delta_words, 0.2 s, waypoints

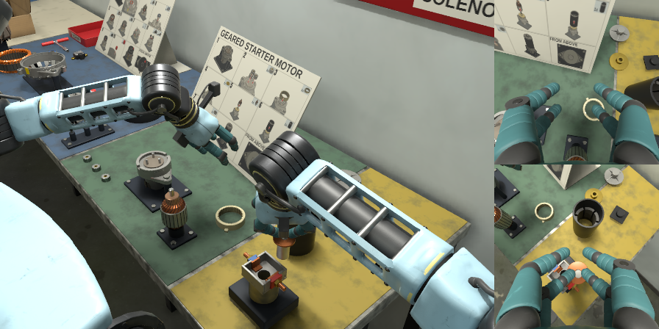R 61 510 546, 6 87 49, 100 -4 -7, 17, tips 19 -17 131, 19 16 131, -19 14 132, -19 -9 131. L -62 523 787, 38 82 42, 75 -1 -67, 47, tips 19 32 131, 19 -32 131, -19 -31 131, -19 32 131. Base. Camera 1533, 0 58 81, 100 0 0

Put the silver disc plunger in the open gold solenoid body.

R left 31 down 3 near 13 ccw 4 close 1i500500501m500489496r500512495 L right 0 open 1t500500500i500500500m500500500r500500500 B500500500
